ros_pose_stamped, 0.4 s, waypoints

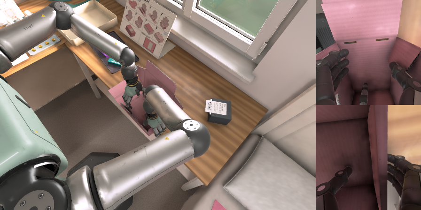R 484 -106 801, 3 -5 -100, -6 -100 5, 69, tips 0 -43 144, 23 43 147, 0 44 147, -23 43 147. L 513 69 837, 0 -10 -99, 98 -20 2, 86, tips 0 55 145, 23 -49 147, 0 -49 147, -23 -51 147. Base. Camera 227 -364 1696, 36 33 -87, 72 -69 3
right_pose: {position: {x: 0.4836, y: -0.1061, z: 0.8012}, orientation: {x: 0.999, y: -0.029, z: 0.017, w: 0.024}}
right_gripper: {position: 0.0689}
right_thumb: {thumb_x: 0.0000, thumb_y: -0.0431, thumb_z: 0.1438}
right_index: {index_x: 0.0230, index_y: 0.0431, index_z: 0.1469}
right_middle: {middle_x: 0.0000, middle_y: 0.0435, middle_z: 0.1466}
right_ring: {ring_x: -0.0230, ring_y: 0.0434, ring_z: 0.1466}
left_pose: {position: {x: 0.5127, y: 0.0695, z: 0.8367}, orientation: {x: 0.773, y: 0.632, z: -0.034, w: 0.040}}
left_gripper: {position: 0.0857}
left_thumb: {thumb_x: 0.0000, thumb_y: 0.0546, thumb_z: 0.1449}
left_index: {index_x: 0.0230, index_y: -0.0486, index_z: 0.1469}
left_middle: {middle_x: 0.0000, middle_y: -0.0489, middle_z: 0.1466}
left_ring: {ring_x: -0.0230, ring_y: -0.0506, ring_z: 0.1470}
base: {forward: 0.0000, left: 0.0000, turn_left: 0.000}

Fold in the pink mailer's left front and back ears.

right_pose: {position: {x: 0.4833, y: -0.1074, z: 0.7872}, orientation: {x: 0.998, y: -0.034, z: 0.017, w: 0.050}}
right_gripper: {position: 0.0818}
right_thumb: {thumb_x: 0.0000, thumb_y: -0.0559, thumb_z: 0.1458}
right_index: {index_x: 0.0230, index_y: 0.0438, index_z: 0.1469}
right_middle: {middle_x: 0.0000, middle_y: 0.0438, middle_z: 0.1466}
right_ring: {ring_x: -0.0230, ring_y: 0.0437, ring_z: 0.1466}
left_pose: {position: {x: 0.5135, y: 0.0921, z: 0.8358}, orientation: {x: 0.775, y: 0.630, z: -0.034, w: 0.040}}
left_gripper: {position: 0.0875}
left_thumb: {thumb_x: 0.0000, thumb_y: 0.0556, thumb_z: 0.1440}
left_index: {index_x: 0.0230, index_y: -0.0500, index_z: 0.1469}
left_middle: {middle_x: 0.0000, middle_y: -0.0493, middle_z: 0.1466}
left_ring: {ring_x: -0.0230, ring_y: -0.0517, ring_z: 0.1468}
base: {forward: -0.0001, left: -0.0001, turn_left: 0.000}
